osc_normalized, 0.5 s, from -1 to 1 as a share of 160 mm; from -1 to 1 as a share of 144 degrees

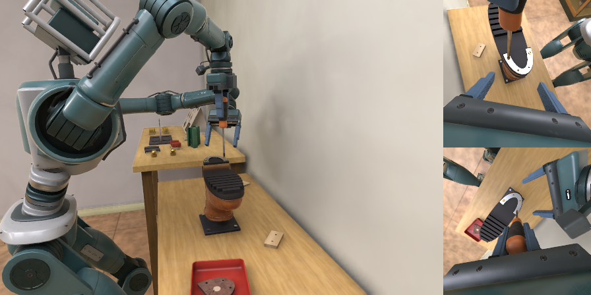R 454 -98 366, 1 1 -100, 75 66 1, 27. L 473 -30 255, -37 -44 -82, -76 64 1, 90. Base. Camera 101 -932 469, 37 90 -23, 92 -39 -3

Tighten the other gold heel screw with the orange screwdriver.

[0.000, -0.004, 0.006, 0.001, 0.002, -0.255, 1.00, 0.000, 0.000, 0.000, 0.000, 0.000, 0.000, -0.64, 0.000, 0.000, 0.000]
